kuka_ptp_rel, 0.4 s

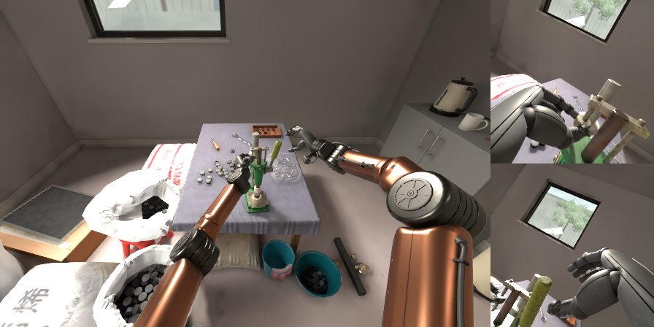R joints 19 48 13 71 -83 -31 62, 732 -187 464, 55 53 -64, 72 9 69, 50, tips 12 8 105, 18 71 105, 3 71 105, -10 72 102. L joints 2 110 110 29 -14 -23 -37, 822 -45 331, 69 -68 -23, -70 -71 0, 5, tips 12 -26 104, 13 -52 103, 6 -36 56, -8 -34 50. Torso joints 29. Camera 64 -1 881, 79 -2 -61, -2 -100 0

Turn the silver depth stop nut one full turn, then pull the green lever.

R: PTP_REL {A1 0.08, A2 -0.33, A3 0.13, A4 0.54, A5 0.43, A6 0.03, A7 -0.54}
R: GRIP(50.7)
L: PTP_REL {A1 -0.76, A2 -4.25, A3 -14.91, A4 -7.91, A5 33.50, A6 12.58, A7 -18.56}
L: GRIP(0.0)
L: SET_thumb({thumb_x -2.2, thumb_y 19.9, thumb_z 9.3})
L: SET_index({index_x -2.4, index_y -15.5, index_z 7.1})
L: SET_middle({middle_x 0.0, middle_y -1.0, middle_z 0.8})
L: SET_ring({ring_x 0.0, ring_y -1.0, ring_z -0.8})
